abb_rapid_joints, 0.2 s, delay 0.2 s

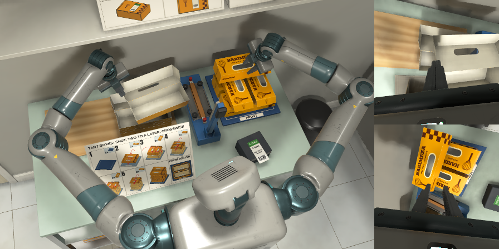R joints 97 55 -90 101 -98 78 127, 692 -339 313, 36 5 -93, -92 -17 -36, 34. L joints 85 36 -76 84 87 -89 64, 717 203 274, 10 -18 -98, 28 -94 20, 0. Torso joints 850. Base. Camera -165 203 1578, 45 -15 -88, -26 -97 3
T_ROB_R: MoveAbsJ [97.0,55.3,-90.3,101.4,-98.3,77.7,127.0], vmax, fine, tool0;
T_ROB_R: g_MoveTo 33.9;
T_ROB_L: MoveAbsJ [84.9,36.3,-75.8,83.9,87.3,-88.8,63.6], vmax, fine, tool0;
T_ROB_L: g_MoveTo 0.0;
Set_torso [849.7];
Set_base [0.0,0.0,0.0];

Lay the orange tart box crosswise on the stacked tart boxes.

T_ROB_R: MoveAbsJ [104.1,53.3,-87.2,108.8,-86.9,88.1,125.1], vmax, fine, tool0;
T_ROB_L: MoveAbsJ [91.2,33.9,-74.3,97.4,89.8,-92.9,93.6], vmax, fine, tool0;
Set_base [0.0,0.1,0.0];
